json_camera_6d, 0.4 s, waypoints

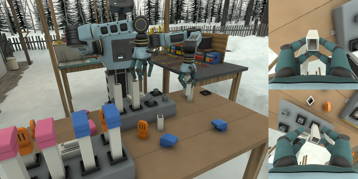R 36 -67 739, 3 91 40, -65 33 -69, 45, tips 19 -31 131, 19 30 131, -19 30 131, -19 -30 131. L 311 -28 934, 5 92 39, -100 5 2, 21, tips 19 17 130, 19 -20 131, -19 -5 126, -19 5 126. Base. Camera 505, -4 -92 -40
{"right": {"position": [0.036, -0.067, 0.739], "rotation": [0.759, 0.238, -0.606, -0.650, 0.327, -0.686], "gripper": 0.045, "thumb": [0.019, -0.031, 0.131], "index": [0.019, 0.030, 0.131], "middle": [-0.019, 0.030, 0.131], "ring": [-0.019, -0.030, 0.131]}, "left": {"position": [0.311, -0.028, 0.934], "rotation": [0.001, 0.387, -0.922, -0.999, 0.049, 0.020], "gripper": 0.021, "thumb": [0.019, 0.017, 0.130], "index": [0.019, -0.020, 0.131], "middle": [-0.019, -0.005, 0.126], "ring": [-0.019, 0.005, 0.126]}, "base": [0.000, 0.000, 0.000]}

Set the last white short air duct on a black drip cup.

{"right": {"position": [0.083, 0.038, 0.746], "rotation": [0.970, 0.055, -0.238, -0.239, 0.399, -0.885], "gripper": 0.044, "thumb": [0.019, -0.031, 0.131], "index": [0.019, 0.030, 0.132], "middle": [-0.019, 0.030, 0.131], "ring": [-0.019, -0.031, 0.131]}, "left": {"position": [0.210, -0.084, 0.928], "rotation": [-0.650, 0.324, -0.687, -0.759, -0.225, 0.611], "gripper": 0.006, "thumb": [0.019, -0.001, 0.123], "index": [0.019, 0.009, 0.118], "middle": [-0.019, 0.008, 0.119], "ring": [-0.019, -0.009, 0.118]}, "base": [0.000, 0.000, 0.000]}
